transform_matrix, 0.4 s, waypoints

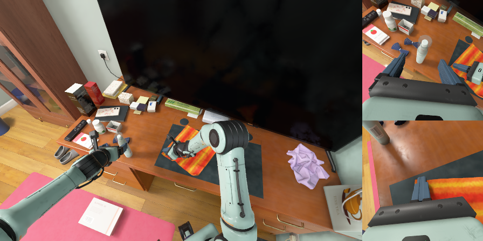R 447 -157 21, 58 37 -72, 55 -84 1, 0. L 473 68 209, 67 -29 -69, -39 -92 0, 85. Camera 24 -36 804, 57 -30 -76, -47 -88 0
right matrix: 0.600 0.548 0.582 0.447 0.401 -0.836 0.374 -0.157 0.692 0.009 -0.722 0.021; gripper: 0.000
left matrix: 0.629 -0.395 0.670 0.473 -0.272 -0.919 -0.286 0.068 0.728 -0.002 -0.685 0.209; gripper: 0.085

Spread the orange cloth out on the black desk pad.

right matrix: 0.544 0.670 0.505 0.415 0.492 -0.742 0.455 -0.142 0.680 0.001 -0.734 0.019
left matrix: 0.629 -0.394 0.670 0.473 -0.272 -0.919 -0.286 0.068 0.729 -0.002 -0.685 0.209
